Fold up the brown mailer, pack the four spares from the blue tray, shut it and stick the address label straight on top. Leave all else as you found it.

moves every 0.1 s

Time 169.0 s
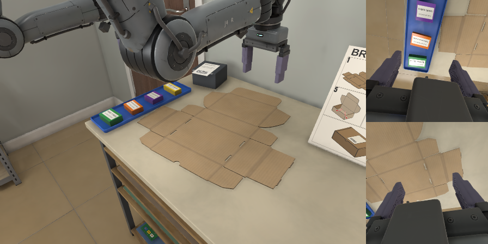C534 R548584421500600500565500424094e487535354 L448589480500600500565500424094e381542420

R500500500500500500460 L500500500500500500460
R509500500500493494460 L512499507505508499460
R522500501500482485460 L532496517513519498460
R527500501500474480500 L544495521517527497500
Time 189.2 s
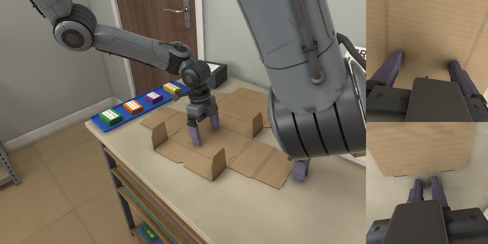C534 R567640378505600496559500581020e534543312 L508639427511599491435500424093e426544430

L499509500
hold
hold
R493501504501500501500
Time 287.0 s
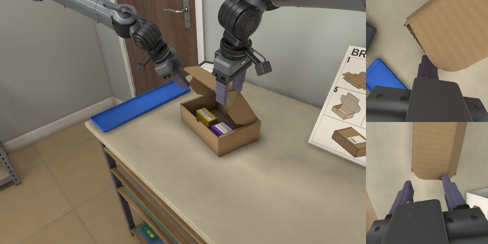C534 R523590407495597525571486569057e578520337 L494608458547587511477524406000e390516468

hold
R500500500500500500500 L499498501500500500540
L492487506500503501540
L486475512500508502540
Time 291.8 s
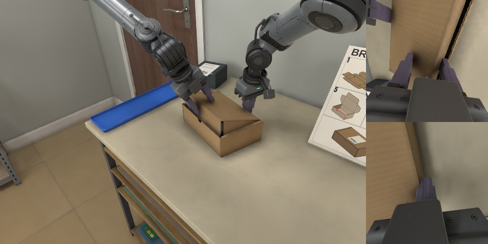C534 R543627440492599515589500546000e560524364 L508616436543589513423544453052e423520477

L496507498494501511500
L497503498490501515500e519502500
L496503498490502517505
L493510497489502520500
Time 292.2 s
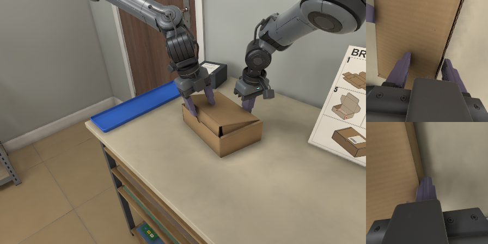C534 R542627440492599515588500547000e559524364 L506617435522598501415520451061e429522476

L492515496488502521500
R500500499 L494513497492501515500
L496508498
hold
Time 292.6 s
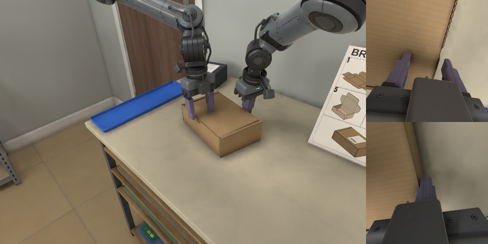C534 R542627440492599515588500547000e559524364 L505622434505600492413501451062e439524473

hold
hold
L499483502500500500500
R501497499 L499466507502499498462
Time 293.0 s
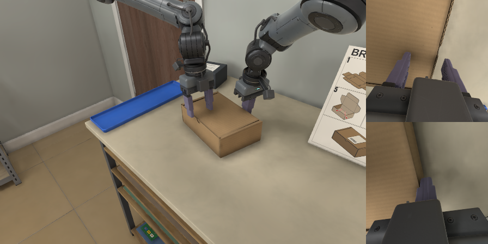C534 R542627440492599515588500547000e560524364 L504619434505600492413501452061e439524474

R505479501500499500500 L501467524509496492500
R508461499500497500512 L500480538515494487500e469483516
R500459487 L500488544518493484500e462482514
R490468474500498500500 L500490546519492483500e462481511
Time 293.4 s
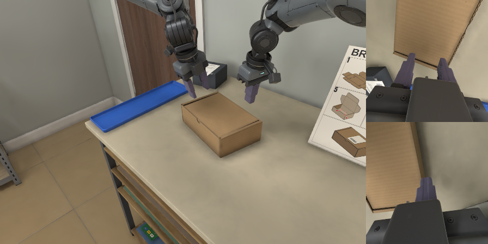C534 R544614438492598515587500549000e567521359 L505609449523597512419525447045e427517480

R483478469 L498492541518492485500
R482485470 L498492537516493486500e482481510
R483489473 L499493536515494487500e494482511
R490494484 L499495535514494487500
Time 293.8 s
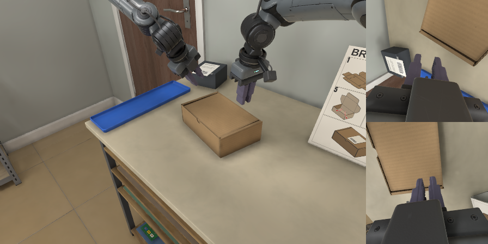C534 R536606424491598515587500550012e572522348 L505605467541582540435556449024e419509485

L499497534514494487500
R499500500 L499499536515494487500
L499503539516494485500e517515493
R500500499 L498506541517493483500e511528482
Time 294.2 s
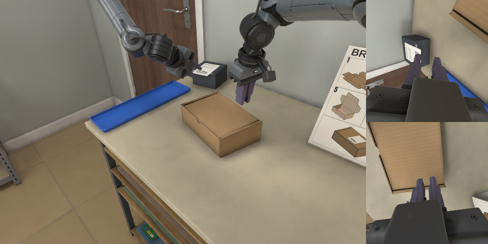C534 R536605424491598515587500550012e572523347 L504605481550565557451576457024e424510484

L497512542517493483500e512536475
L498516541517493483500
L499516537516494483500e513541464
L499516533514494484500e509542456
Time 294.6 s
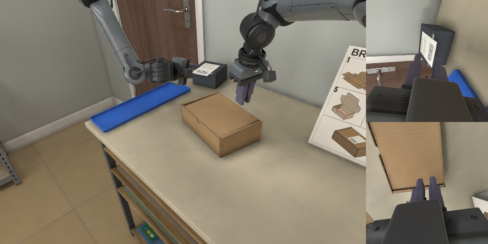C534 R536605424491598515587500550012e572522347 L504612501557532576479595476024e429526472

L496513523510495489500e507533462
L497507509
hold
L500500501501500500500
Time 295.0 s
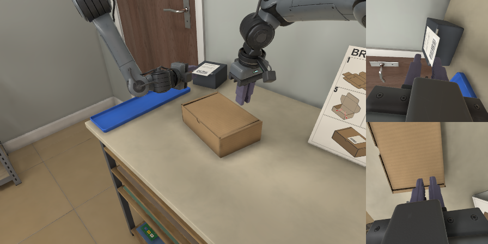C534 R536605424491598515587500550012e572522347 L503614505556523580487597482024e430534463

hold
hold
L504509506501500499500
L508516513503501498500
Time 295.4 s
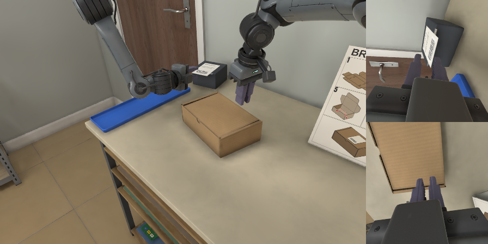C534 R535605424491598515587500550012e572522347 L504617507557520580488598484024e432535460

L511514514503501498500
L510510514
L510505516
L510501516
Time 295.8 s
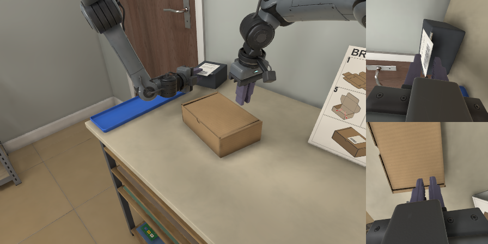C534 R536605424491598515587500550012e572522347 L509620514558518580489598486024e439540452

L506500510
L502500503500500499500
hold
L500500499500500500476
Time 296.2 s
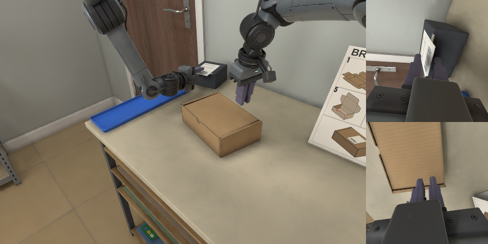C534 R536606424491598515587500550012e572522347 L510621515558517580490598486024e441540451

L500500500
hold
hold
L500500500
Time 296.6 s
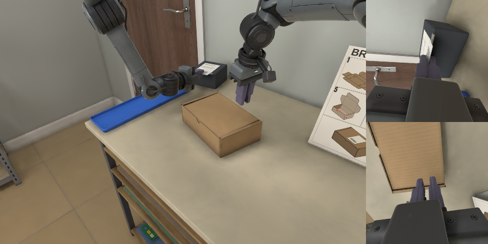C534 R536605424491598515587500550012e572522347 L510621515558517580490598486004e441540451

hold
L500500500
L499494499
L499487498
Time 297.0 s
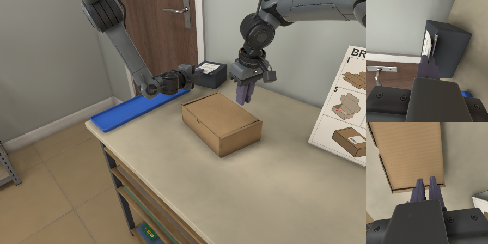C534 R536605424491598515587500550012e572522347 L510618515558517580490598486000e439539453

L497483495
L496479494
L496475494
L495475493e487484522
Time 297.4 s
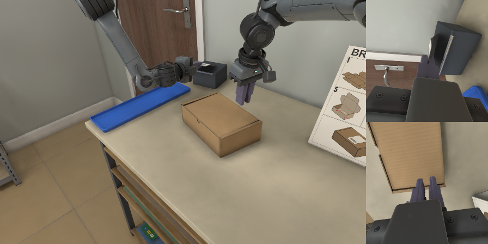C534 R536605424491598515587500550012e572522347 L508610513557518580490598485000e432533463

L497484495
L499494498
hold
hold
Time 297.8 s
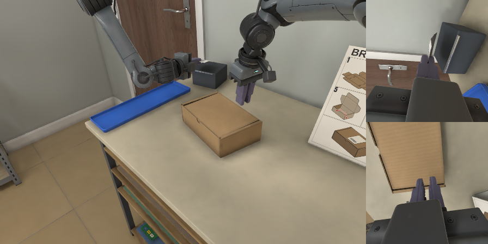C534 R536605424491598515587500550012e572523347 L507606511558518580490598486000e430530467

L500501500
hold
L502500487500502500500
L505498463500506501500
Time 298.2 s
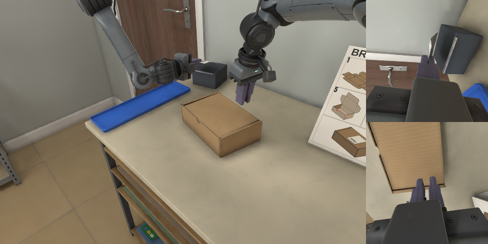C534 R536605424491598515587500550012e572522347 L508606507559518578489598486000e430531467

L507498445499508501500e487508489
L507497441499509501500e479513482
L507496442499509501500e476514478
L507496443499509501500e477513475
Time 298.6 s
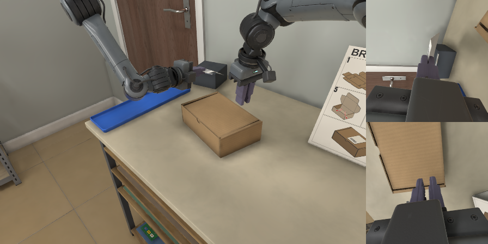C534 R536605424491598515587500550012e572522347 L510605485568520571485598486000e423535460

L507497443500510500500e478513473
L507497443500510500500e480513473
L507498444499509501500e482512472
L506500446499508501500e488509474
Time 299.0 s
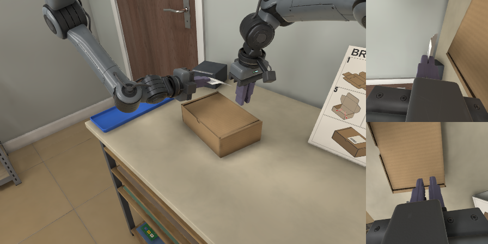C534 R536605424491598515587500550012e572523347 L513603457577522559482597487000e413541448

L506502449499508500500
L506504451499508500500
L506506453499508501500
L505506454499508501500
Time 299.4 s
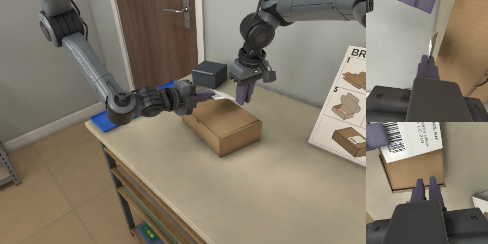C534 R536605424491598515587500550012e572522347 L515605435584524549479597488000e413544440

L504505465500506500500
L502503484500503500500
hold
hold
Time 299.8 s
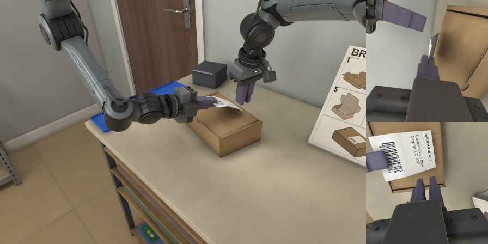C534 R536605424491598515587500550012e572522347 L515606429585524546479597489000e414545436

L499500500
R495502510498501499500 L500504500499500501500
R487506528494502496500 L500512501498501503500
R483511535493502496500 L498517503498502505500
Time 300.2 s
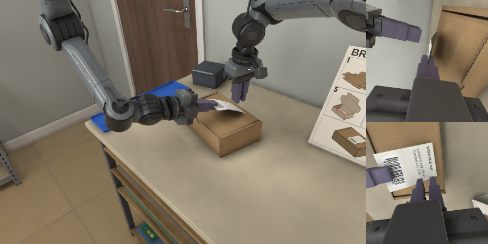C534 R532607431494599510588500548012e567523356 L516610428585527545476596487000e414545436

R487518526495501497500 L495517501498501506500
R496524510 L495516496497500506500
R499526502 L496516494496500506500
R500523500 L497513498497500504500
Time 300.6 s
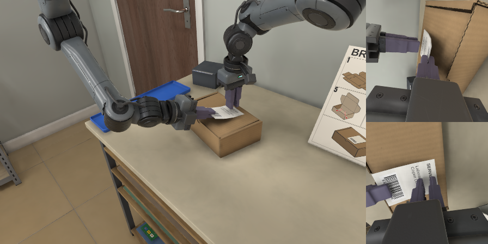C534 R530618436496600506588500548012e558523366 L513617428583537543467593483000e413545436

R500519501
R500513500 L500501500500500501512
hold
hold
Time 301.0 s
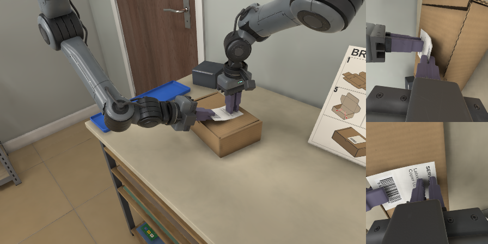C534 R530621436497600506588500548012e556524367 L513618428582538543466593483009e413545436

R500505500500500500500
hold
hold
L495498497e499499503
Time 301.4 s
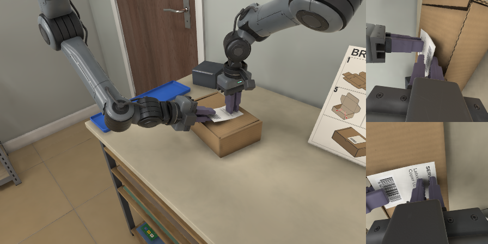C534 R530621436497600506588500548012e556524367 L513618428582538543466593483012e413545436

L488495493
L482492491
L481492490
R497500498 L478484496499500502540
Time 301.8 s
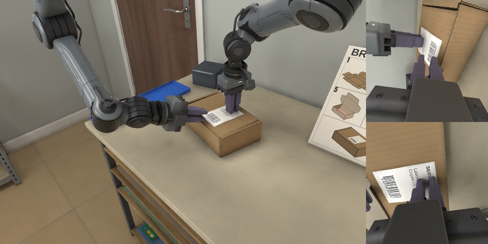C534 R530621436497600506588500548012e556524367 L507615424582538543466593483012e409544437

R494493496 L471472504496500506540
R487490493 L469469522495500508540
R480494490e501503495 L473477543496500507540e474466545
R481503490 L478485557498499505540e479462547
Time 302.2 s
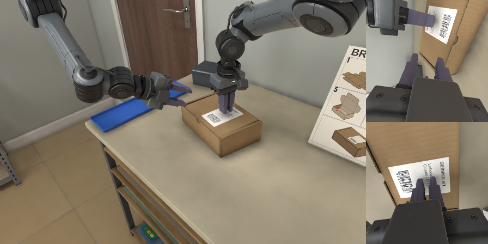C534 R523619433497600506588500548012e557525365 L494603437577549540456587477042e397533452

R489510495 L479488560498499505500
R496512497 L479487559497499505500
R499507499 L478487559497499505500
R498500499 L483490546498499504500
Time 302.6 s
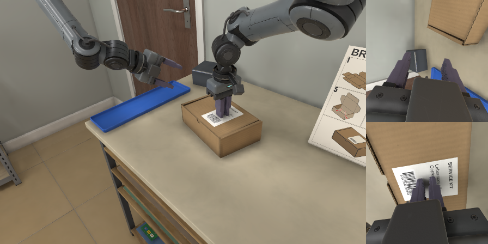C534 R522621432497600506588500548011e555527364 L486598460573556540451583474060e388514469

R494492497 L491496522
R487489492
R481494487
R481503489
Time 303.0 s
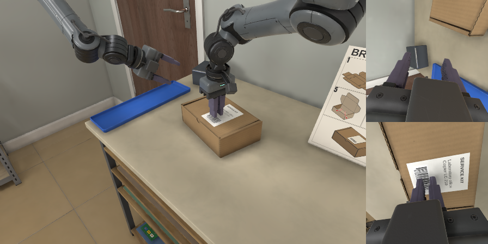C534 R515619428497600506588500548012e555528362 L484597465572557539450582473060e386509471

R488511494
R496512498
R500507500
R503491496501501500540
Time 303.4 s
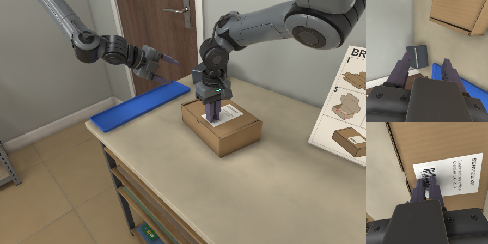C534 R513621427497600506588500548012e553530362 L484597465572557539450582473060e386509471

R507470490502503500540
R516460479505505500540e530495472
R526468467508508500540
R532476457509511500540
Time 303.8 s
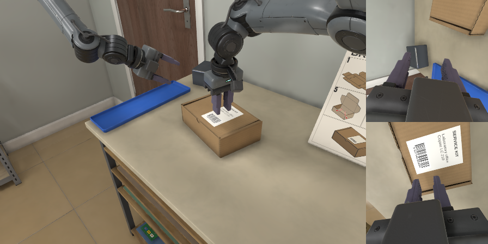C534 R521607416498599515592496539033e565528349 L484597466572557539449582473060e386509471

R533478454509512500534
R532478455509511500500
R532479456510511500500
R525484465508509500500e519476441
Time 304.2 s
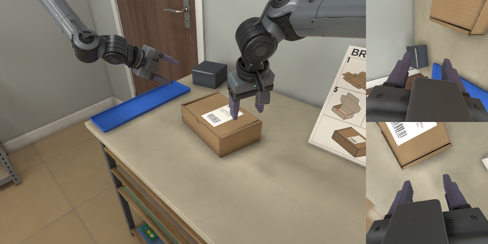C534 R535598396502596529597491522059e577522317 L484597465572557539449582473060e386509471

R512491482e509486472
R503497498e502496494
hold
hold
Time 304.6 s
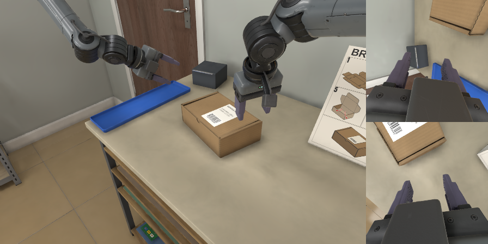C534 R536597394503595531598491520059e579518310 L484597465572557539449582473060e386509471

hold
hold
L500500500
hold
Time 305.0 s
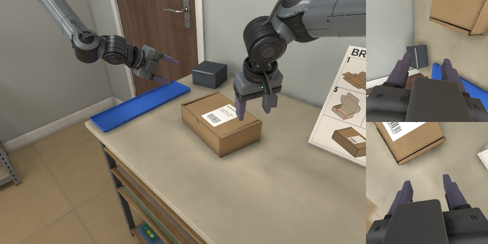C534 R536597394503595531598491520059e579518310 L484597465572557539449582473060e386509471

hold
hold
hold
hold
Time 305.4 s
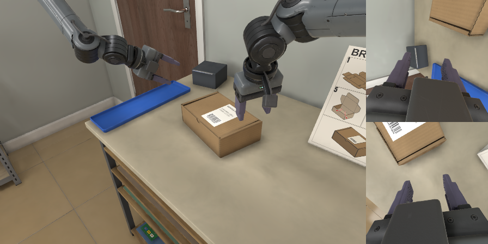C534 R536597394503595531598491520059e579518310 L484597465572557539449582473060e386509471

hold
hold
hold
hold
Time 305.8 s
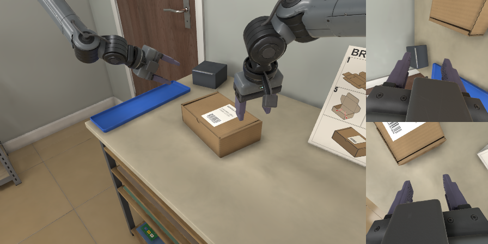C534 R536597394503595531598491520059e579518310 L484597465572557539449582473060e386509471

done
